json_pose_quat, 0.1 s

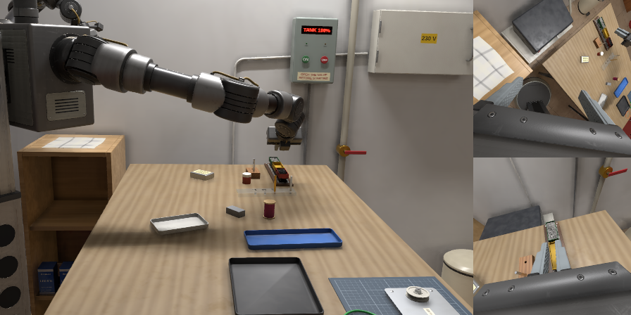R 677 -456 106, 62 53 -57, 65 -76 0, 14. L 375 122 353, 26 -35 -90, -21 -93 31, 110. Base. Camera -658 -1278 451, 77 58 -24, 61 -79 3
{"right": {"position": [0.677, -0.456, 0.106], "rotation": [0.159, -0.831, -0.308, -0.435], "gripper": 0.014}, "left": {"position": [0.375, 0.122, 0.353], "rotation": [0.170, 0.971, -0.081, 0.146], "gripper": 0.110}, "base": [0.000, 0.000, 0.000]}

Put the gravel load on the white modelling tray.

{"right": {"position": [0.686, -0.452, 0.101], "rotation": [0.160, -0.831, -0.310, -0.433]}, "left": {"position": [0.374, 0.122, 0.354]}}
